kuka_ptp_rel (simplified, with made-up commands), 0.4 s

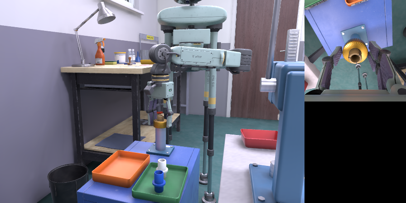R joints -37 92 85 102 87 94 -36, 719 -122 121, 0 0 -100, -48 -88 0, 61. Torso joints 525. Camera 1540 -42 363, -97 -13 -20, -13 99 -1

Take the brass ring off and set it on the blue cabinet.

PTP_REL {A1 -0.05, A2 -0.14, A3 -0.66, A4 0.19, A5 0.08, A6 0.54, A7 46.72}
SET_torso({t1 -4.1})
